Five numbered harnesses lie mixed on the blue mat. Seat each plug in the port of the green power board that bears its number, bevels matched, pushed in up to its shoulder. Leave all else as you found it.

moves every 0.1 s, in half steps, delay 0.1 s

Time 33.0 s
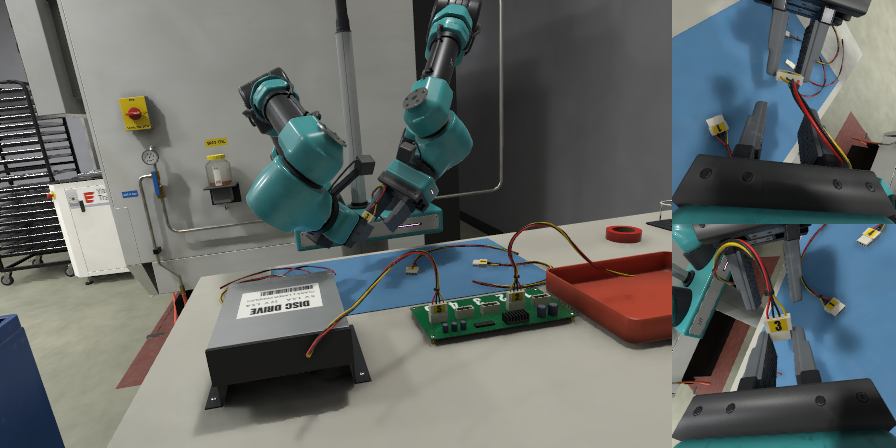C515 R505554422554551567559533427020 L515553430430565471439465571036

hold
hold
hold
hold
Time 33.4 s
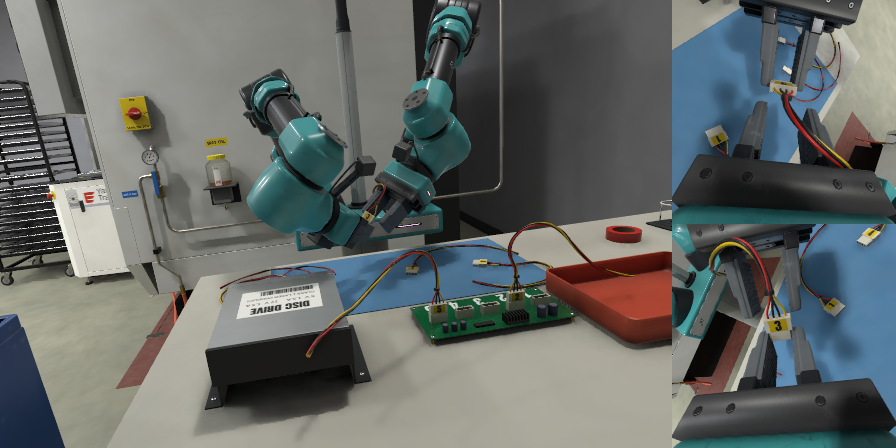C515 R505554422554550567559534427020 L514553428428563471441466573036

L500500496500502500493
L500498491
L500496488501500498500
L498494487
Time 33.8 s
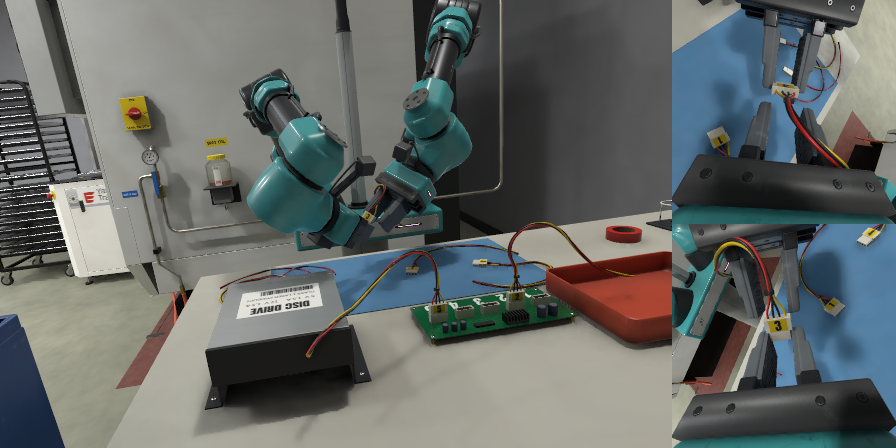C515 R505554422554550567559534427020 L514553428428563472441466574029

L495494488
L493494489
L492494491
L494496494
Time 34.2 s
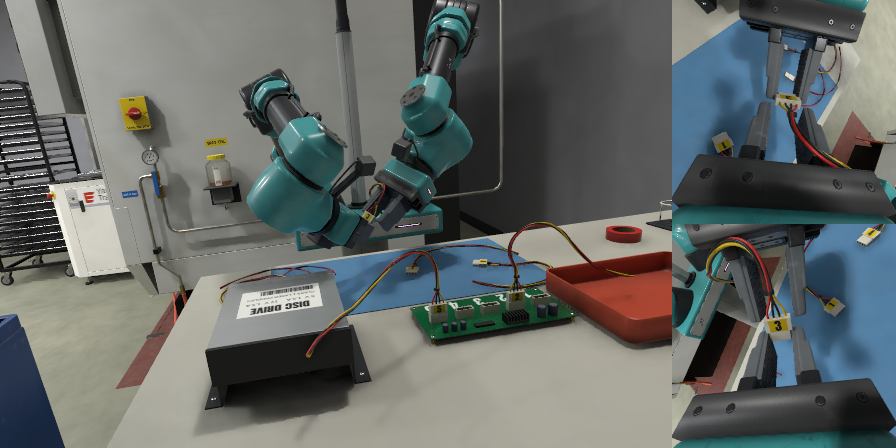C515 R505554422554550567559534427020 L513551425429564472441466573029

L498498496
hold
L499500497
L498500499500500500471
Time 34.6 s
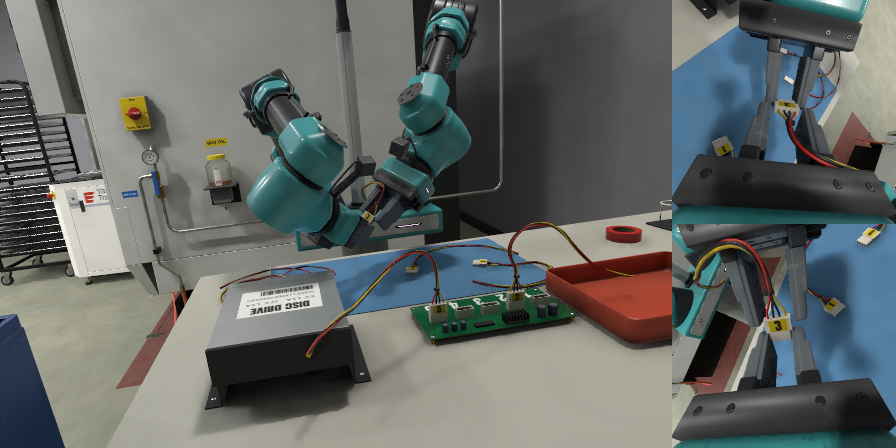C515 R505554422554550567559534427020 L512551424429564472441466573029

hold
hold
hold
hold
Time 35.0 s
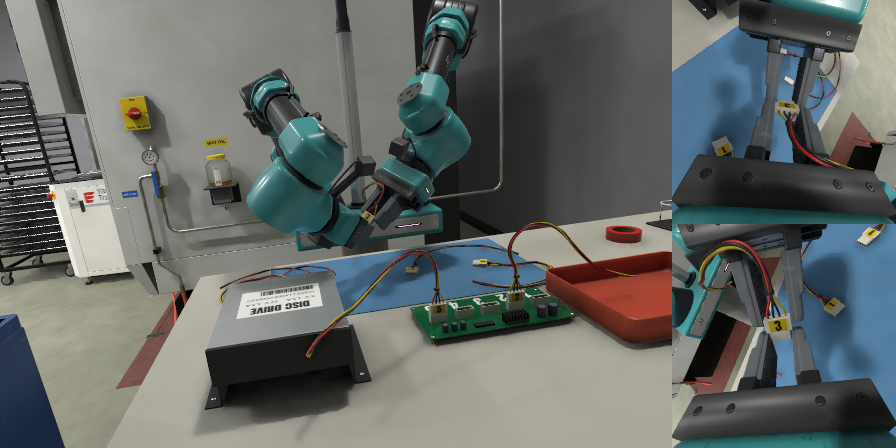C515 R505554422554550567559534427020 L512551424428564472441466573022

hold
R502500501500500500510
R502500501500500500509
hold
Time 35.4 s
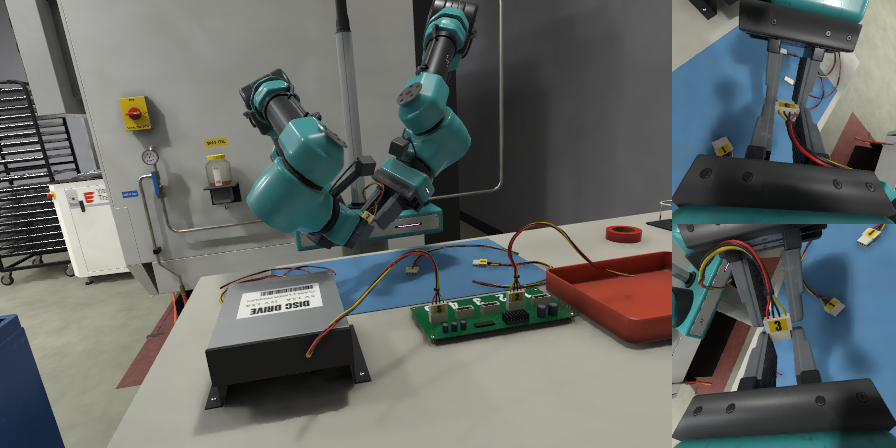C515 R505554422554550567559534427022 L512551424429564472441466573022

hold
hold
hold
R492496491500500500507
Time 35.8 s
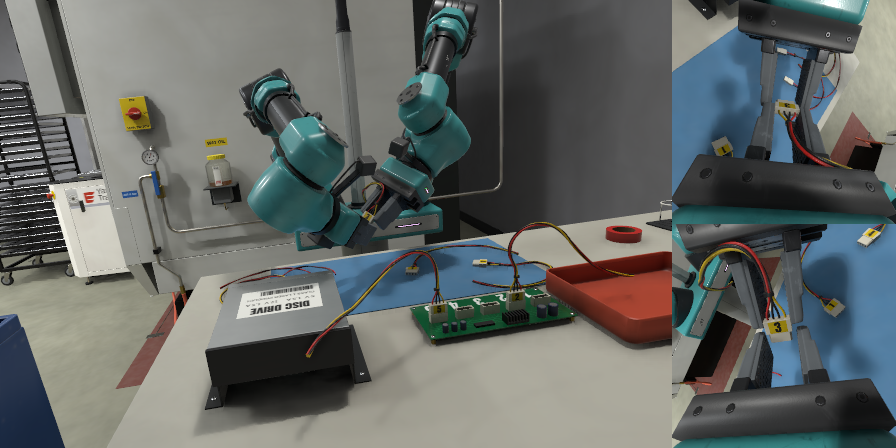C515 R505554422554550567559534427029 L512551424429564472441466573022

R482490483 L503500499
R475486474 L512506495
R475484472 L524510491500498500500
R483490481 L533514478503492495500
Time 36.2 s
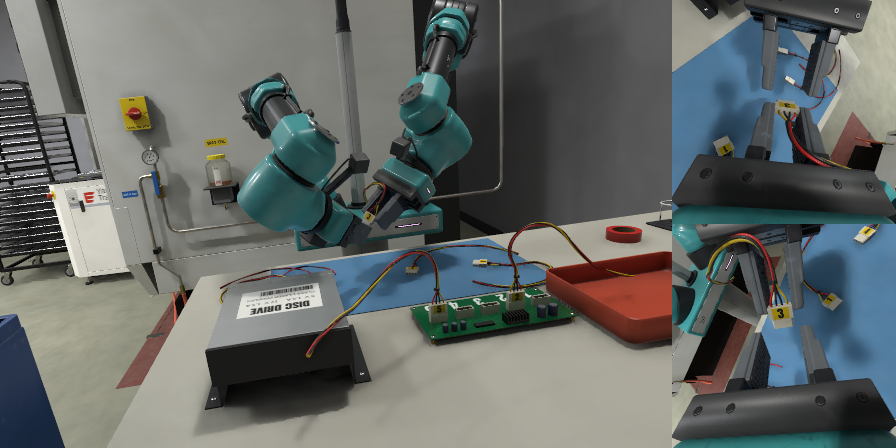C515 R502551418554550567559534427036 L513551423429564471441466573022

R494496494 L541514464508486491500
L543516458511478485500
L542514455512472484500
L539512456513470482500
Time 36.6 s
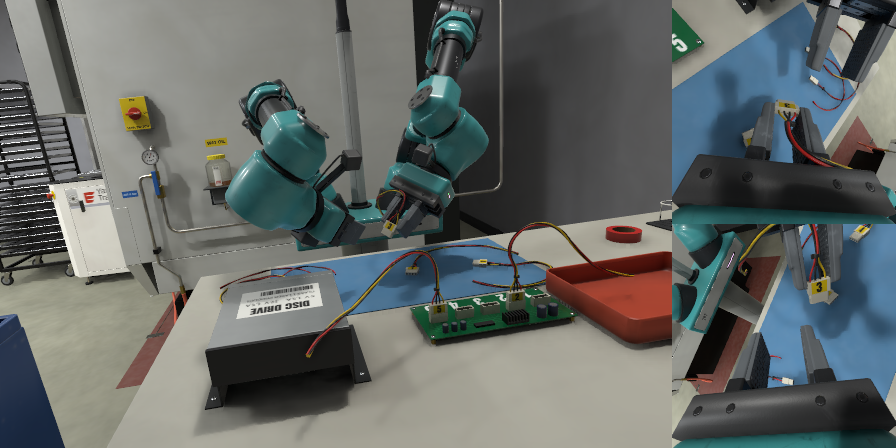C515 R500550416554550567559534427036 L522555417436570468432467565022

L539514456514470480500
L536514454511470481500
L537514452511470481500
L537512452513470482500
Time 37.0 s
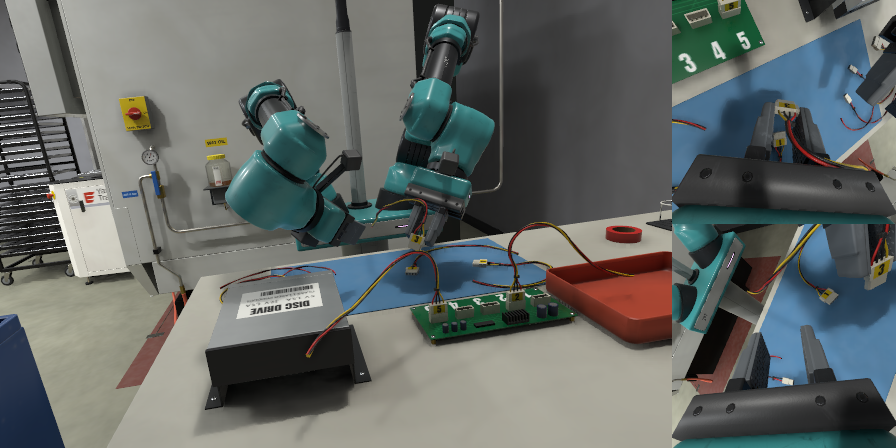C515 R500550416554550567559534427036 L530557407453581463415471545022

L537514452514470480500
L537516452512470479500
L535516451511470481500
L531516449513470482500
